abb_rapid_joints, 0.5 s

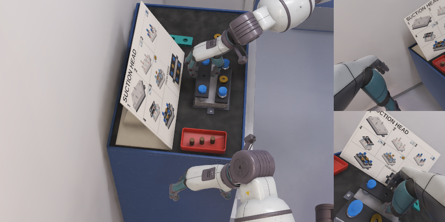R joints 12 111 38 118 84 -63 48, 692 -383 1038, 3 -1 -100, 100 -3 3, 41, tips 21 27 153, 33 88 154, 9 88 154. L joints 146 46 -74 116 80 -97 67, 683 124 1140, 0 0 -100, -100 0 0, 119, tips 22 14 152, 30 -130 154, 6 -130 154. Torso joints 268. Base. Camera 709 729 2489, 6 -54 -84, -100 -8 -2
T_ROB_R: MoveAbsJ [11.7,110.8,38.2,118.1,84.0,-63.4,47.6], vmax, fine, tool0;
T_ROB_R: g_MoveTo 40.7;
T_ROB_R: Set_thumb [21.1,27.3,152.8];
T_ROB_R: Set_index [33.4,88.5,154.3];
T_ROB_R: Set_middle [8.5,88.4,154.3];
T_ROB_L: MoveAbsJ [145.6,46.5,-74.4,115.8,79.8,-97.3,67.0], vmax, fine, tool0;
T_ROB_L: g_MoveTo 119.0;
T_ROB_L: Set_thumb [21.5,13.6,151.9];
T_ROB_L: Set_index [29.9,-129.6,153.6];
T_ROB_L: Set_middle [5.8,-130.1,154.5];
Set_torso [268.5];
Set_base [0.0,0.0,0.0];

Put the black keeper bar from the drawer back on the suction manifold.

T_ROB_R: MoveAbsJ [11.1,110.4,37.5,118.7,82.6,-62.6,48.4], vmax, fine, tool0;
T_ROB_R: g_MoveTo 25.8;
T_ROB_R: Set_thumb [22.3,45.7,148.8];
T_ROB_R: Set_index [32.5,79.6,152.5];
T_ROB_R: Set_middle [9.1,79.7,151.2];
Set_base [0.0,0.2,0.0];
